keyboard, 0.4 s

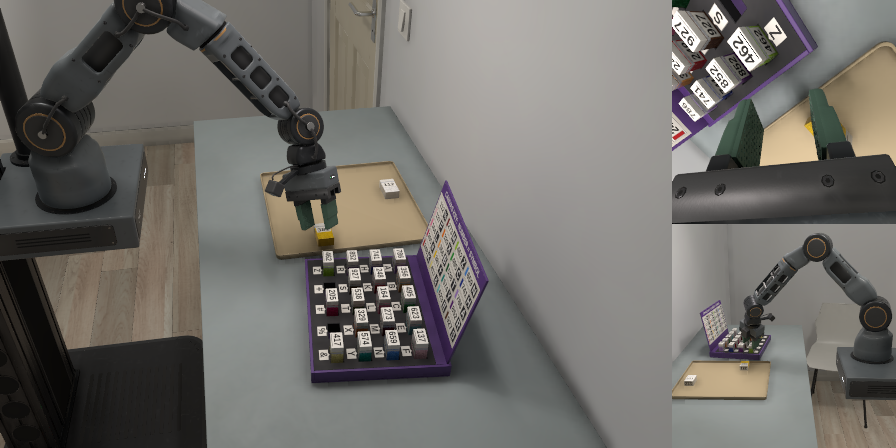R -23 708 981, 19 91 -36, -86 33 38, 43. Base. Camera 804, 1 59 81, 100 -2 0

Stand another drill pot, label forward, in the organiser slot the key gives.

> d3 f12 w49 k11 q11 j8
